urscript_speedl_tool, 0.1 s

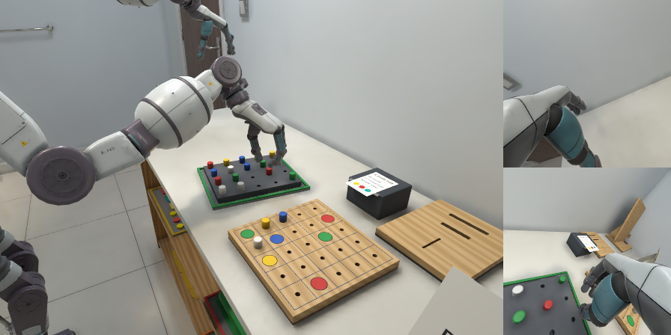R 30 397 809, 0 100 0, 86 0 -50, 22, tips 22 37 153, 33 79 154, 9 79 155. L -139 172 1278, 0 100 0, -77 0 -64, 119, tips 22 14 152, 30 -130 154, 6 -130 154. Camera 512, -1 47 88, 100 3 0

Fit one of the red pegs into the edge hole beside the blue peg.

speedl(in_tool([0.152, -0.060, 0.050, -0.02, -0.03, -0.17]), a=5) # right
rq_move(207) # right
set_thumb([0.000, 0.000, 0.000]) # right
set_index([0.000, 0.000, 0.000]) # right
set_middle([0.000, 0.000, 0.000]) # right
speedl(in_tool([0.000, 0.000, 0.000, 0.00, 0.00, 0.00]), a=5) # left
rq_move(0) # left
set_thumb([0.000, 0.000, 0.000]) # left
set_index([0.000, 0.000, 0.000]) # left
set_middle([0.000, 0.000, 0.000]) # left
